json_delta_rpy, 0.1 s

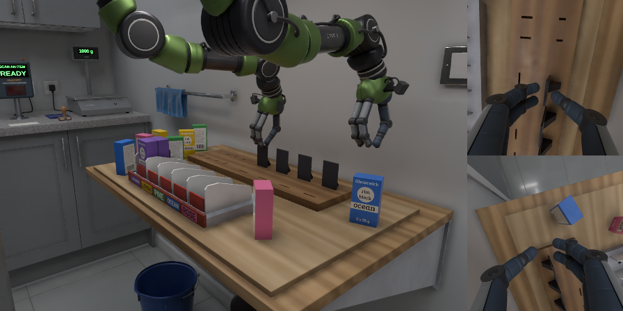R 655 -217 176, -16 -12 -98, -97 19 14, 23, tips 0 -21 146, 12 20 146, -12 20 146. L 647 134 118, -14 14 -98, 99 2 -14, 18, tips 0 18 146, 12 -17 147, -12 -17 147. Base. Camera -72 -621 338, 60 76 -25, 78 -62 0

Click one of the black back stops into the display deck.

{"right": {"position": {"x": -2.6, "y": 22.7, "z": -6.2}, "rotation": {"roll": -0.1, "pitch": -0.2, "yaw": 2.6}}, "left": {"position": {"x": 0.8, "y": -0.1, "z": -5.1}, "grip": 0.07, "thumb": {"thumb_x": 0.0, "thumb_y": -2.4, "thumb_z": 0.0}, "index": {"index_x": 0.0, "index_y": 2.6, "index_z": 0.1}, "middle": {"middle_x": 0.0, "middle_y": 2.6, "middle_z": 0.1}}}
